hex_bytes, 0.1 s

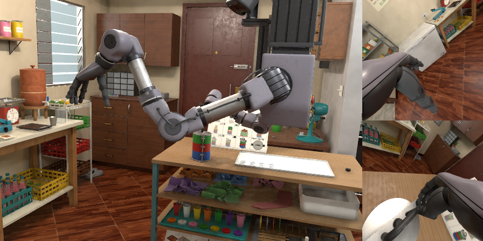R 140 388 1975, 0 100 0, -44 0 90, 21, tips 15 28 124, 22 64 126, 5 64 125, -12 43 56, -28 40 51. L -293 143 1090, 0 100 0, 93 0 -38, 96, tips 15 12 123, 26 -105 124, 5 -106 125, -16 -106 122, -40 -102 103. Base. Camera 1357, 1 18 98, 100 -4 0

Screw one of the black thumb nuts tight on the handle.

8017F780180080077EC81800800800800800800800800800800800800800800800800800800800800800000800800800800800800800800800800800800800800800800800800
